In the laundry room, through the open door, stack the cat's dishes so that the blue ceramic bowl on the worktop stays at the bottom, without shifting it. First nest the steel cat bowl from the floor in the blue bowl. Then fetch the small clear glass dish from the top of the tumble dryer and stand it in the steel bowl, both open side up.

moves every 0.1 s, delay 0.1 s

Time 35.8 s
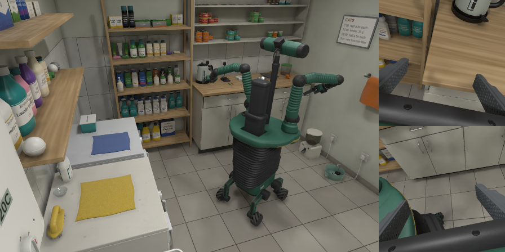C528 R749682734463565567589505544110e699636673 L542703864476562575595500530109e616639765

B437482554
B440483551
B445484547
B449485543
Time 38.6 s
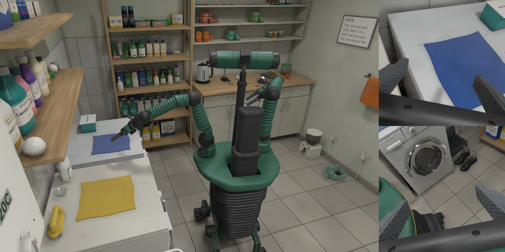C528 R607682682424565506512505599110e630636605 L384704581424562522527500596109e509639588

B454527560
B460524553
B466521545
B473518536
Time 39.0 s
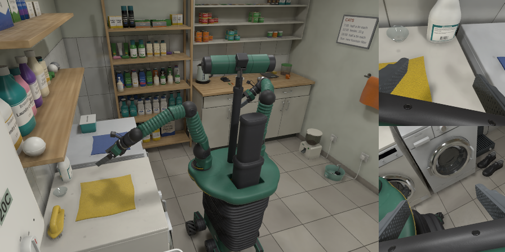C528 R583681662425565492494505600110e620636592 L382703521422562508509499600109e503639552

B480513527
B487508517
B494504508
hold
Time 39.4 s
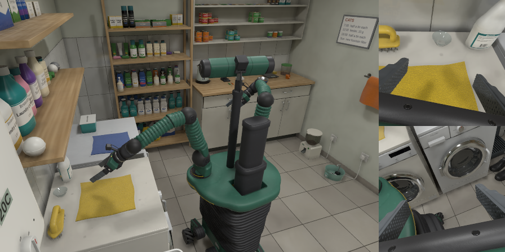C528 R573681651425565486485505599110e615636584 L385704494421562501501499600109e503639534

hold
hold
hold
hold
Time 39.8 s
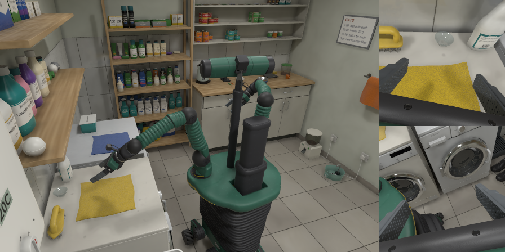C528 R573682651425565485485505599110e615636584 L386703493421562500500500600109e503639534

hold
hold
hold
hold
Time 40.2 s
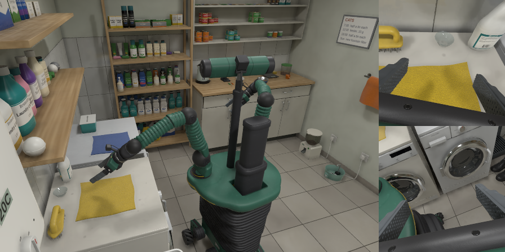C528 R572682651425565485485505599110e615636584 L385703493421562500500500600109e502639533

L489504500
L475511500500500500496
L463518500
L456520500500500500496
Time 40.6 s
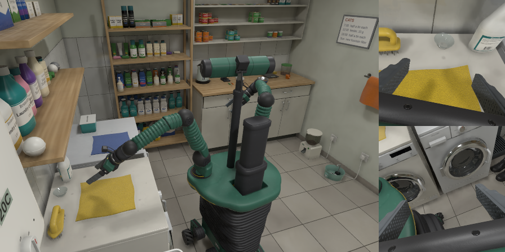C528 R573682651425565485485505599110e615636584 L378707493422562500500500600105e498641531

L452521501
L451522501500500501497
L450522500
L450521500
